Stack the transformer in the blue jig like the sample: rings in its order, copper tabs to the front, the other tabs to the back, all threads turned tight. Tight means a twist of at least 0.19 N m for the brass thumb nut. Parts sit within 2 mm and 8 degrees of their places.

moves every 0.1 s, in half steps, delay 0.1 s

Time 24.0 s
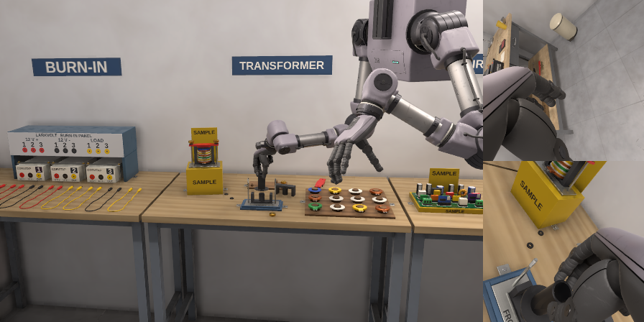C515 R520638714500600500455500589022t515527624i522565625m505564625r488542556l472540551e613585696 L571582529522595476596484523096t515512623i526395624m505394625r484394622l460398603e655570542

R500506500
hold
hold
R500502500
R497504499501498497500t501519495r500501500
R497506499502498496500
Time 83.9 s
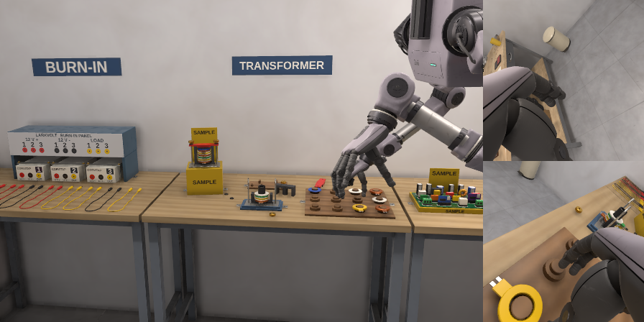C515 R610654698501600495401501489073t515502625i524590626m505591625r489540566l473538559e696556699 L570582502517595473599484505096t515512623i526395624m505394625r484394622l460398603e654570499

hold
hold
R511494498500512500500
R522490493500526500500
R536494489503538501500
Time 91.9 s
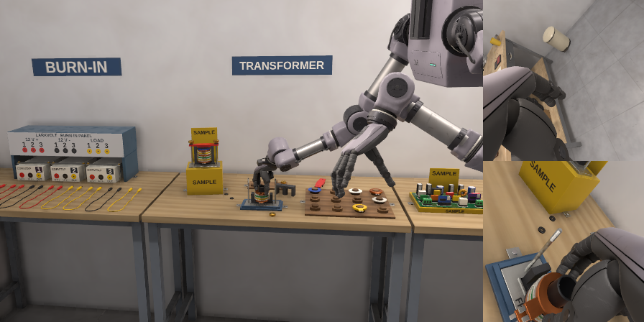C515 R520654715499600500454500589049t515513625i523577625m505576626r488543556l472540551e605575673 L569582502517595473599484505096t515512623i526395624m505394625r484394622l460398603e654570499

R500498500500498500500r500499500
R500496500i500501500m500501500
R501478502t500499500i500501500m500501500
R506458501500502500500t500497500i500504500m500504500r500500501l500500501
R529454500500508500500t500494500i501507500m500508500r500499505l500499504
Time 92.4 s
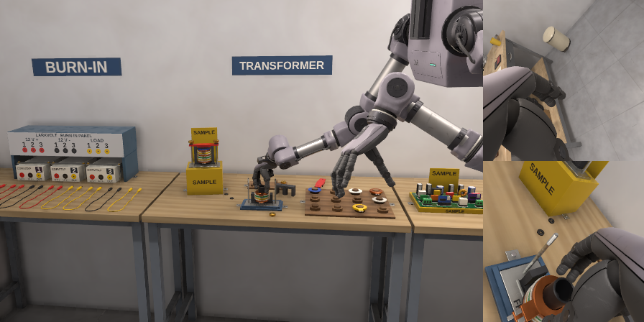C515 R520650715499600500453499588052t515511625i523579626m505578626r488542556l472540551e607575673 L569582502517595473599484505096t515512623i526395624m505394625r484394622l460398603e654570499

R557466499499518498500t500492500i501509500m500510500r500498506l501498505
R590484498501528497500t500491500i501510500m500511500r500498506l500498505
R613494500502536499500t500495500r500500505l500499504
R624502500500538500500l500500503
R630502501499540498500r500500502
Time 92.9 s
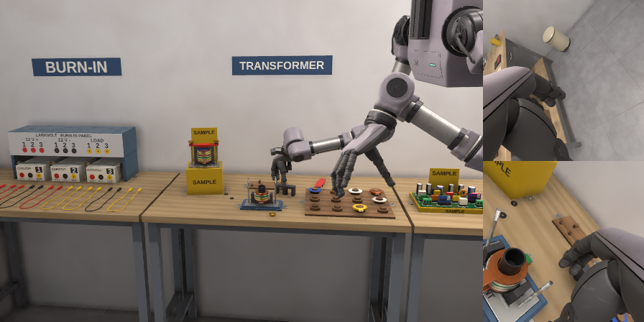C515 R538643715499600501471499596075t514501625i525591626m505592626r489540564l473537557e625582675 L569582502517595473599484505096t515512623i526395624m505394625r484394622l460398603e654570499

R631502500499542498500r500500501l500500501
R629502499499540498500
R630502501499540498500
R630500501502542499500
R630500501502542499500
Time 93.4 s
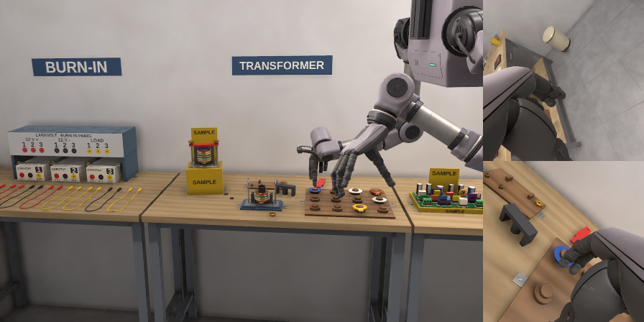C515 R577643715499600500512500599076t514501625i525592626m505593626r489540566l473537559e652583677 L569582502517595473599484505096t515512623i526395624m505394625r484394622l460398603e654570499

R630502501499542498500
R631502503499542498500
R630502501499540498500
R630504501499540498500
R627514500501540497500
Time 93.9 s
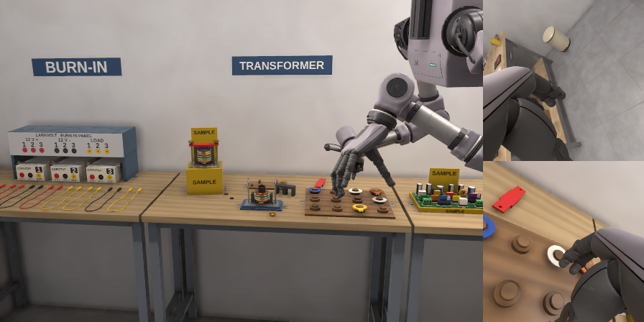C515 R612644715499600500549500587076t514501625i525592626m505593626r489540566l473537559e676576682 L569582502517595473599484505096t515512623i526395624m505394625r484394622l460398603e654570499

R621542502501540497500
R614566499500536500500
R581564499500526500500
R550550500499516498500
R522526500
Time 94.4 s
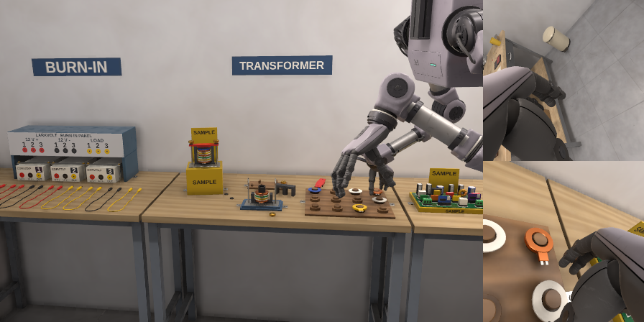C515 R640657715500600500573500568076t514501625i525592626m505593626r489540566l473537559e691568684 L570582502517595473598484505096t515512623i526395624m505394625r484394622l460398603e654570499

R507508500500502500500
R500500500
hold
hold
hold
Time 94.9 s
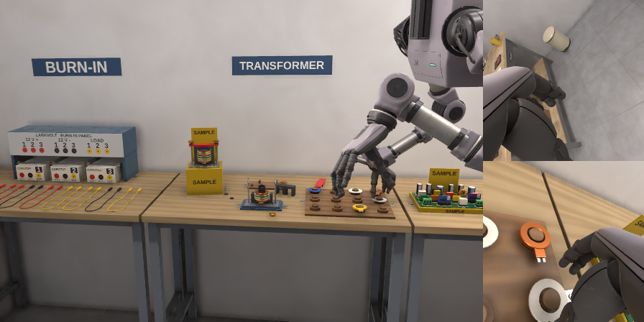C515 R642659715500600500574500567076t514501625i525592626m505593626r489540566l473537559e691568684 L569582502517595473599484505096t515512623i526395624m505394625r484394622l460398603e654570499

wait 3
R499520498t501501500i500497500m500497500
R499538498t501505500i499494500m500493500
R498532497t500508500i499491500m500490500
R501514497t500510500i499490500m500494500
Rt500508500i500496500m500495500
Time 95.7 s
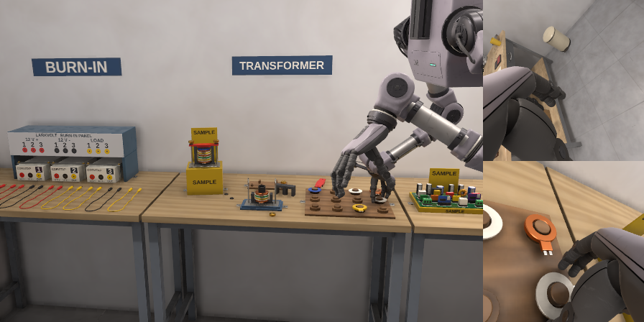C515 R642664715500600500574500567069t515504625i524588626m505588626r489540566l473537559e688570681 L569582502517595472599484505096t515512623i526395624m505394625r484394622l460398603e654570499

Rt500502500i500497500m500496500
Rt500498500i500499500m500499500
Rt500501499i500497499m500499499r500500499l500500499
Rr500500497l500500498
Rt500504500i500497500m500498500
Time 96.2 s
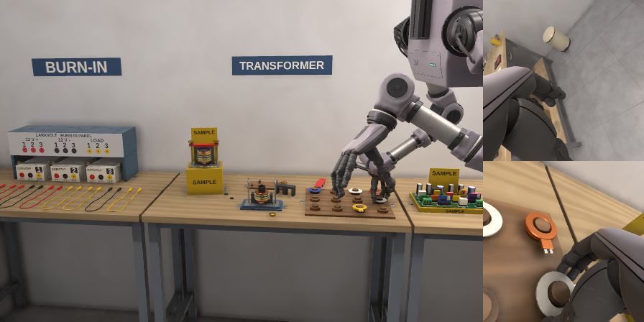C515 R642664715500600500574500567056t515510625i524580625m505581625r489540566l473537559e688570681 L569582502517595473599484505096t515512623i526395624m505394625r484394622l460398603e654570499

Rt500505500i500497500m500498500r500500497l500500498
Rr500501498l500501498
Ri500496500m500498500r500501498
R500496500l500501499
R498478501
R494452502500498500500
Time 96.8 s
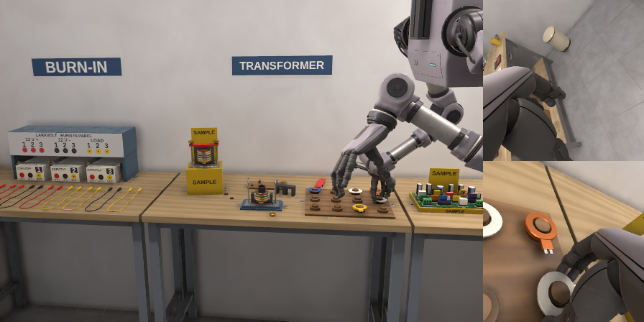C515 R642664715500600500574500567053t515511624i523579625m505580625r488541561l473538556e688570681 L569582502517595473599484505096t515512623i526395624m505394625r484394622l460398603e654570499

R472424501500490500500
R444402498500482500500
R411394499500474500500
R386400501500466500500
R374422501500460500500
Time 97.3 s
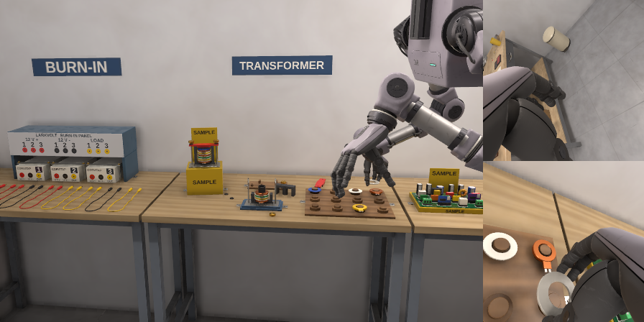C515 R630642715500600500565500576053t515511624i523579625m505580625r488541561l473539555e690567687 L570582502517595473599484505096t515512623i526395624m505394625r484394622l460398603e654570499

R373450500500460500500
R369476497500460500500
R372494498500462500500
R370500499500460500500
R371500501501460502500
